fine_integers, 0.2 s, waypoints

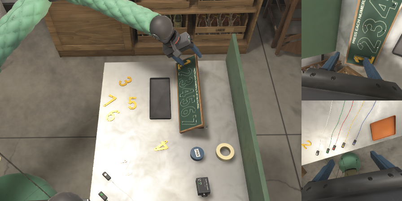R 635 -199 179, 0 0 -100, 0 -100 0, 110. L 912 517 85, 57 4 -82, -82 -6 -57, 72. Camera 852 -358 1071, -7 55 -83, 100 8 -3
63524,-19851,17874,31389,-10,-39,11000,91216,51711,8476,-19359,17957,-5660,7218

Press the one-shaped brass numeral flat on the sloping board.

63487,-19862,17899,31401,-16,-21,11000,91590,51754,8073,-19343,17941,-5671,7218
